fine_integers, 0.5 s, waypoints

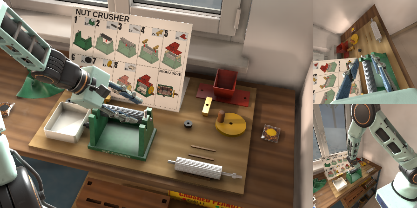R 515 108 189, 53 -45 -72, -85 -25 -47, 47. Base. Camera -100 -344 948, 61 37 -70, 52 -85 0
51464,10826,18907,-21764,19192,-11654,4719,0,0,0

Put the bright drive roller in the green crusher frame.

52347,52,16705,-23770,19934,-11046,5622,-2,-5,1
